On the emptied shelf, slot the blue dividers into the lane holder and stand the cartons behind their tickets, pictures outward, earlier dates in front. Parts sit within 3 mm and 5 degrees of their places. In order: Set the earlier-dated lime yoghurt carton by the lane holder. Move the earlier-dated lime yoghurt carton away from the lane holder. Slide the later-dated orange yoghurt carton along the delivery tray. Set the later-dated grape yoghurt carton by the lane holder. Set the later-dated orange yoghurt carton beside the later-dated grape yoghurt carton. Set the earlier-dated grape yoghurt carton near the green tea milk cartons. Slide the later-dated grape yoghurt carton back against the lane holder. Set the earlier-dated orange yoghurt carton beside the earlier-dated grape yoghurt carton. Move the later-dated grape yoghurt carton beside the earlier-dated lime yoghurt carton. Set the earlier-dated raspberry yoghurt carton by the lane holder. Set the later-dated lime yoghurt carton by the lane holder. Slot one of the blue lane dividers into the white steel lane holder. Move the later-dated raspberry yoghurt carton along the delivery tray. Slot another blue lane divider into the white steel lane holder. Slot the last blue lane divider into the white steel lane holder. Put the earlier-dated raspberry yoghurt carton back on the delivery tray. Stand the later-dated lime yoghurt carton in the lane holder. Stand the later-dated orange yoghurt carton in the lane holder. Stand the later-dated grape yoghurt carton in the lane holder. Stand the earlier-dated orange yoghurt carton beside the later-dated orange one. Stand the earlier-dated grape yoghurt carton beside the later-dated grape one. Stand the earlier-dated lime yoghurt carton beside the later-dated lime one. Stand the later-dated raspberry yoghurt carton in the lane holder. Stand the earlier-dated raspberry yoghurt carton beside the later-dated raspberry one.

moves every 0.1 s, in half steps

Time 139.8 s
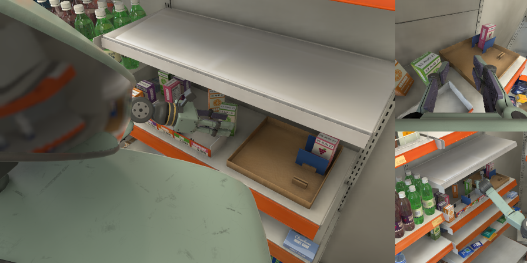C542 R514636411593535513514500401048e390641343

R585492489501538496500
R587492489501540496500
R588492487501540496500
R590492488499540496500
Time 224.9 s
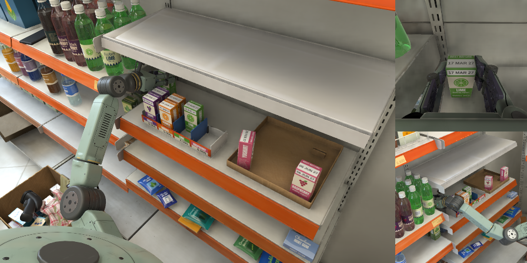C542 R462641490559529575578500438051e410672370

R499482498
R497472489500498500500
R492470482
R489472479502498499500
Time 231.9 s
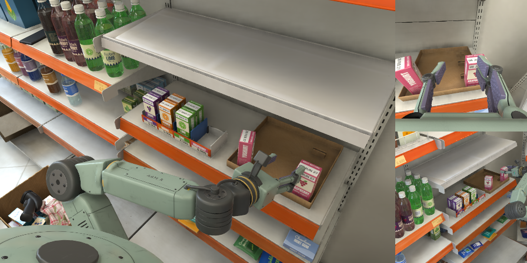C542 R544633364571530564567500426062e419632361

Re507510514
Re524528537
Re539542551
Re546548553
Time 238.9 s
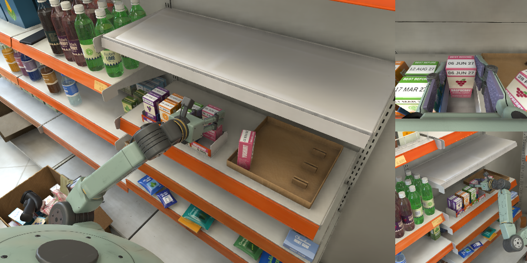C542 R503637420559529575579500438051e401680363

R500522500
hold
R500504500
hold
hold
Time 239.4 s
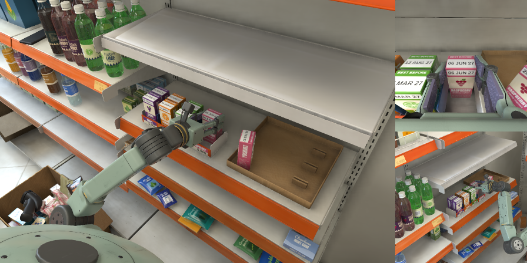C542 R503640420559528575579500438051e401683362

R500502500500500502507
hold
hold
hold
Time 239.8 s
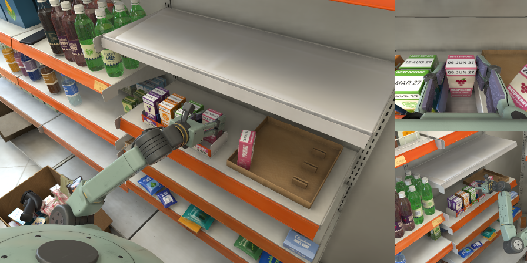C542 R503640420559529575579500438058e401682362

R495496495
R487488486
R481482477
R480482472
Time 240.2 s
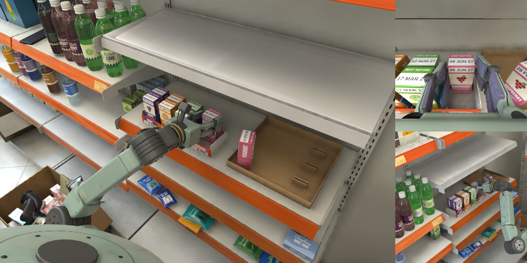C542 R500637417559529575579500438058e399681361

R483482469500504500500
R486480466500508500500
R493480461498516500504
R500480461498524500500
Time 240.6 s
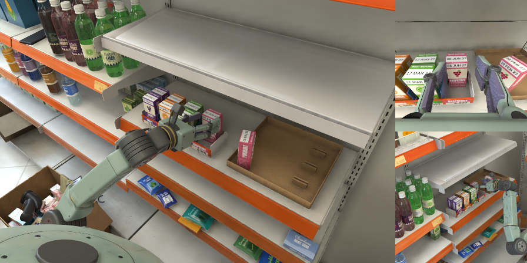C542 R498633410565529570574500432061e397681359

R506480467500532500500
R513484472500536500500
R516488479500538500500
R517490484500538498500
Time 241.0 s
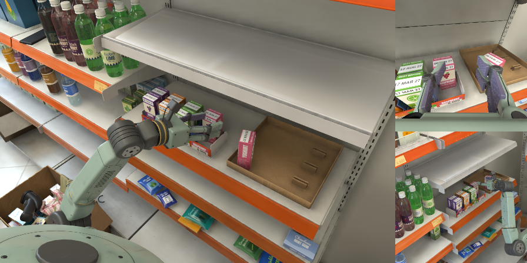C542 R500630404580529552555500416062e399685360

R517492488500540498500
R519496490500540500500
R520498493500540500500
R520500493500540500500e543520534
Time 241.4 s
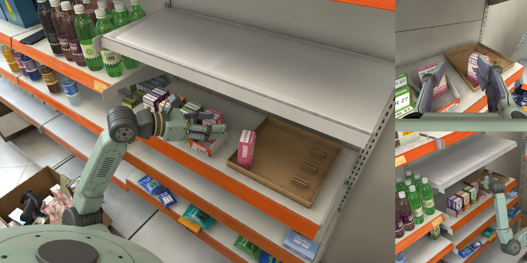C542 R504629402592529528529500404062e405689366

R520502493500538500500e547518535
R520504493500538500500e546512532
R520506493500538500500
R522508495500538500500
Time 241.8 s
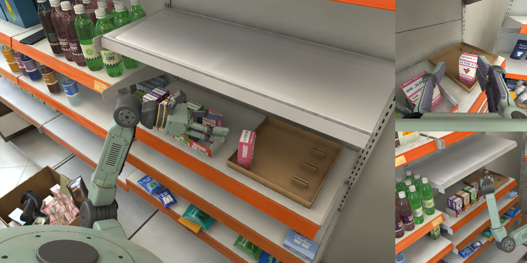C542 R508630401596529502502500400062e414692373

R524512496500538500500
R528516495500538500500
R526516494500532500500
R526514494500524500500
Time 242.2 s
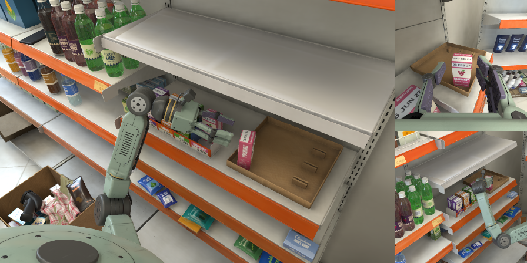C542 R513633400593529478477500403062e424693378

R517512496500516500500
R511506499
hold
hold
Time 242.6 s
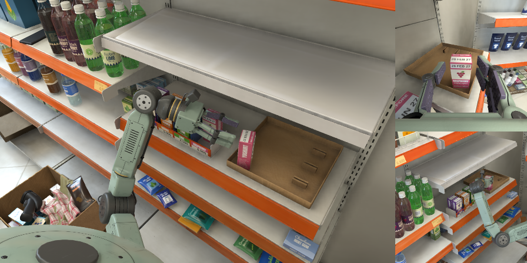C542 R515634399592529473472500404062e427693379

hold
R504504499500504502500
R511508499501506502500
R524516494500506500500
R533520492
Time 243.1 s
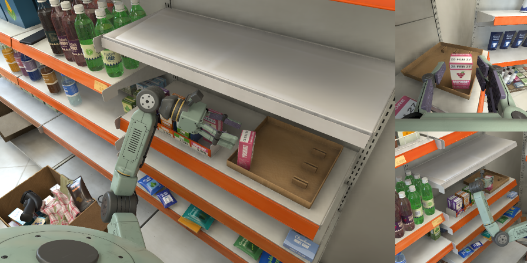C542 R518636399591529471469500405062e429694380

R537522491
R533518490
R525514492
R514508493
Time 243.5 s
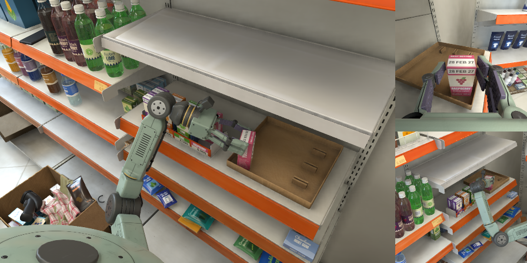C542 R524640397591529470469500405062e431697380

R507504498
hold
hold
R500500500502500500487
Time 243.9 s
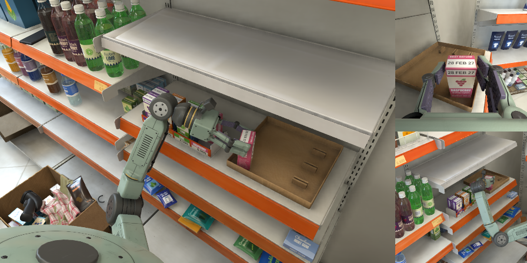C542 R525640397591529470469500405062e432697380

hold
R500500500500500500500
hold
hold
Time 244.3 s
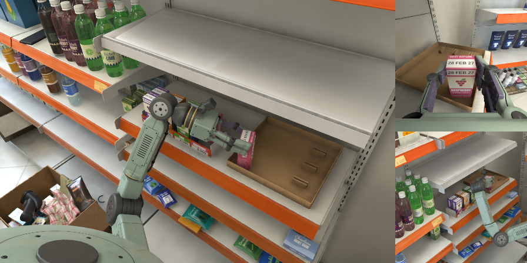C542 R525640396591529470469500405051e432697381

hold
R500498500
R500484500
R500470500
R498462500500498500500
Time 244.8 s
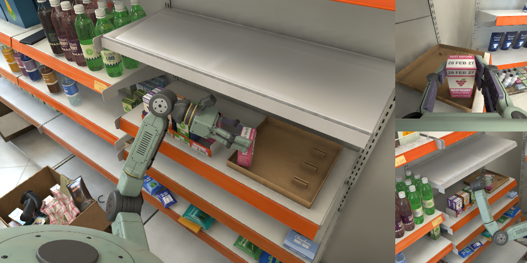C542 R525637397591529470469500405051e432694381

R498466501
R498478500
hold
hold
hold
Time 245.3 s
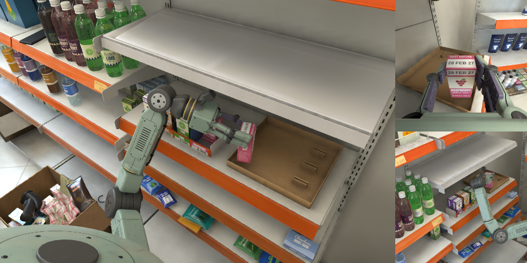C542 R525633397591529471470500405051e432691382

R494494500500490498500
R485488500499482496500
R476488498499472496500
R471492499499466498500
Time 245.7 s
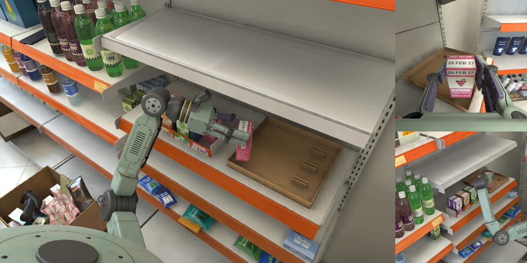C542 R523632397594528481481500402051e427692380

R467490502500462500500
R464486503500460500500
R466484506500462500500
R466480506500460500500e452478471
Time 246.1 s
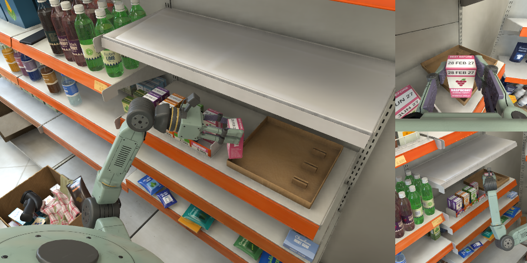C542 R516629397596527508508500400051e415690373

R465480510500462502500
R462480511500460502500
R461484515500462500500
R461486517500462500500
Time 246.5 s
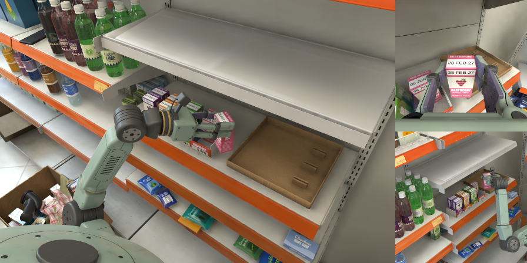C542 R508625399590528534536500407051e405684367

R462490521500462500500
R461492523500460502500
R464498528500460500500
R465502530500460500500
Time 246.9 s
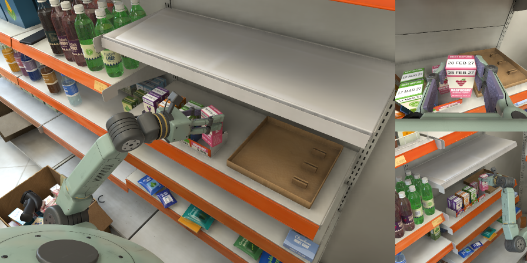C542 R501624404576529558560500420051e398677360

R471512532500464500500
R480520530500470500500
R491532527500478500500
R499542520500484500500
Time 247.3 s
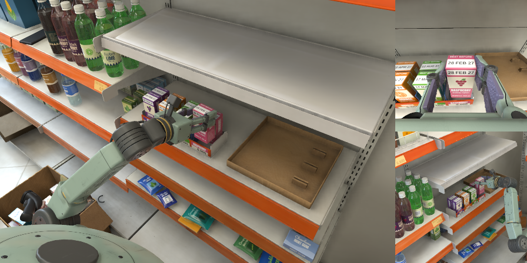C542 R496628411562529573576500435051e395674356

R501552513
R500552506
R500542502
R500526500
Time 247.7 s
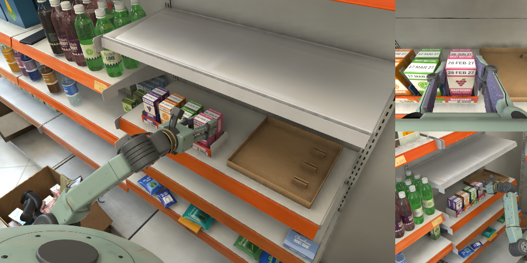C542 R496638412559529575578500438051e393681355

R500510498
hold
hold
hold
R500500500500500500507
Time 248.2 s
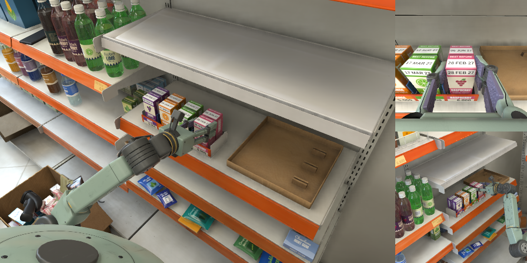C542 R497640412559529575578500438051e393682354

hold
hold
hold
R493496494
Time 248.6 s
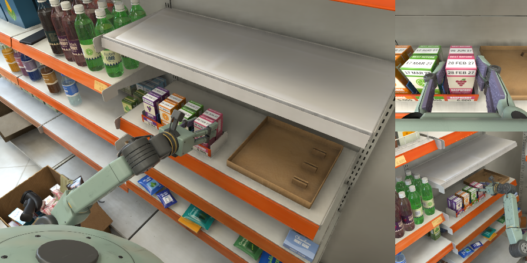C542 R496640412559529575578500438058e393682355

R484488482
R477480469
R472476464
R464472462498500501540e484488482
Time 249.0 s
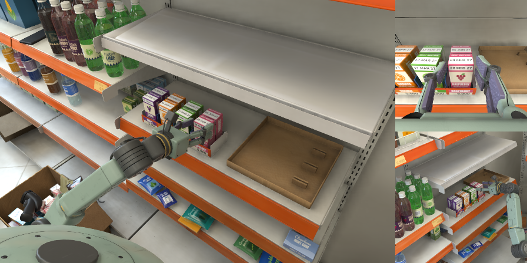C542 R492636407559529575578500438058e391681351

R451466459495500503540
R438462462493500504540
R426462473492500506537
R431468487492500506500
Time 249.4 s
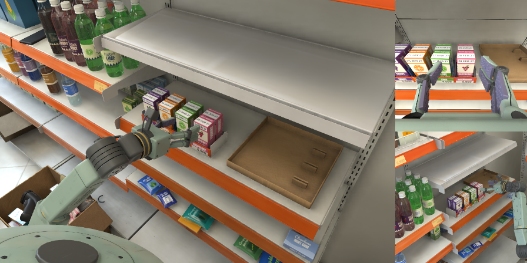C542 R480629400558534574578500438079e387677345

R442474494495500505500
R464484497495500503500
hold
R498498501500500502500
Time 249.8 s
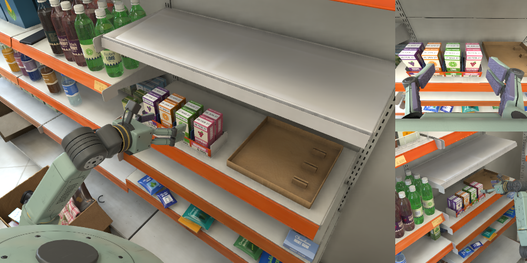C542 R472625399558537573578499438100e385676342

hold
R500500500
hold
hold
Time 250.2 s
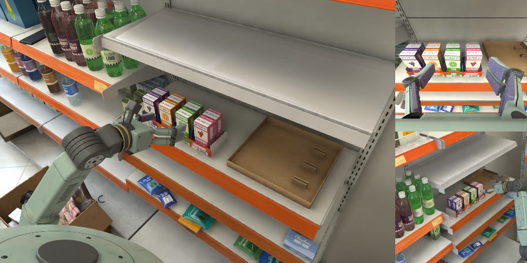C542 R472625399558537573578500438100e385675342

hold
hold
hold
hold
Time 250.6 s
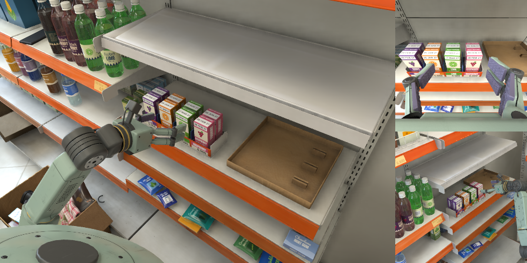C542 R472625399558537573578500438100e385675342

done
